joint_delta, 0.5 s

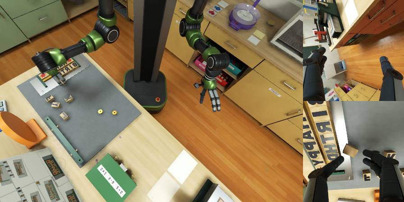R joints 46 2 96 -41 -97 -95, 307 -555 70, 0 0 -100, 73 69 0, 45, tips 0 -32 146, 12 30 147, -12 30 147. L joints 10 -12 124 0 -100 -1, 495 295 176, 77 14 -62, -61 -9 -78, 126, tips 0 75 145, 12 -74 147, -12 -74 147. Torso joints 691. Base. Camera 793 -92 869, -41 10 -91, 2 99 10

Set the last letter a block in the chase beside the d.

R596353625681892216488t500506499i500494499m500493499 Li500500500m500500500 B500500500
